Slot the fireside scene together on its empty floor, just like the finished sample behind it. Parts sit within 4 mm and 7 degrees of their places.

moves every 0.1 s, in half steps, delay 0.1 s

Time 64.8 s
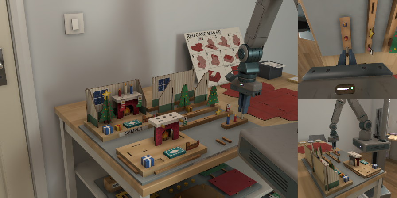C521 R591622540499600500443499582008e605486503

R461422476
R438438461
R421458452
R413474448
R411482446
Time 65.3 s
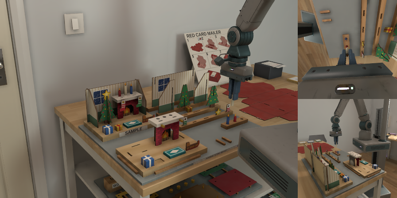C521 R576606531499600501443499582008e604477486

R411486446
R411486446
R411486444
R411486444
R409486447
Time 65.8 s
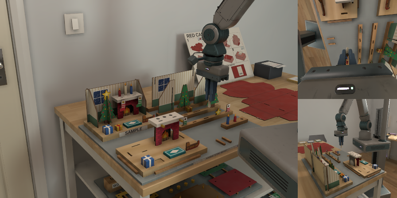C521 R551602516500600500443499582008e597477478

R409484447
R411484446
R411486446
R411488446
R419490450
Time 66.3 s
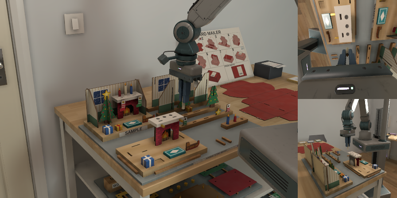C521 R526598502500600500443500582008e587480473

R432496457
R450504470
R473512485
R492514494
hold
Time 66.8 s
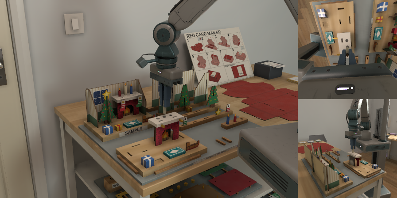C521 R513598494500600500443500582008e578484471

hold
hold
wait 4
R500506502500502500500
R498510502
R498512502
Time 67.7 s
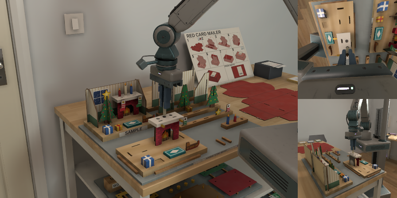C521 R513600494499600500444500583008e577484471

R500512500
R502510500
R500510500
R500516500498500500500
R500518500
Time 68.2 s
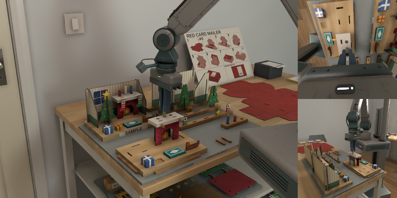C521 R513602494499600500444500583008e575485471

R500508500
R502502498
hold
hold
R500500500
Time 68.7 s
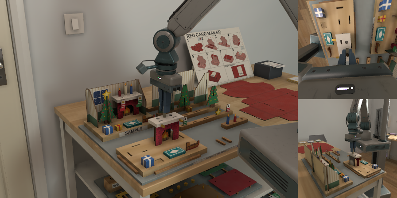C521 R513603494499600499444500583008e575486472

hold
R500500500500500500510
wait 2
R500500500
R500496500
R500480500
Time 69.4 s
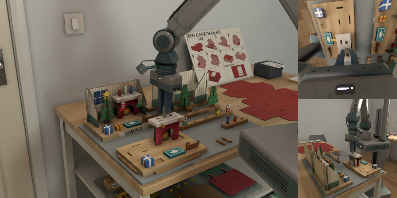C521 R513603494499600499444500583018e575486472

R504460502e526484501
R523452513
R545458526
R566482539
R578508546500500500504
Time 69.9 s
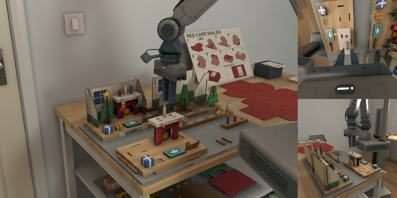C521 R517594496499600499444500583018e583481472

R585524548
R585530548
R583532548
R583534548
R583532548
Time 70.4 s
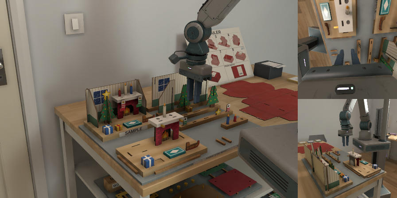C521 R540600509499600499444500583022e592478476

R582530546
R580532546
R580532546
R578534544
R572534540
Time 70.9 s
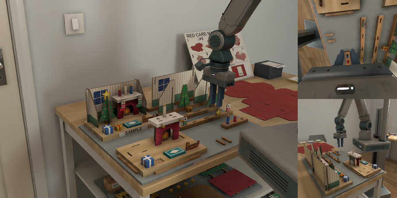C521 R562609522499600499444500583022e597479484

R552536531
R533538520
R516538509
R504540502
R498540500
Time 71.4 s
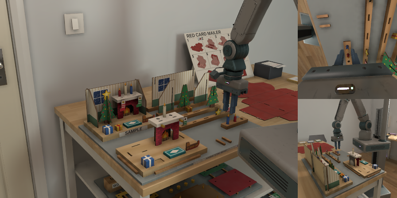C521 R575619529499600499444500583022e598483494

R498538500502498500500
R500528500
R502518498
R500508500
hold
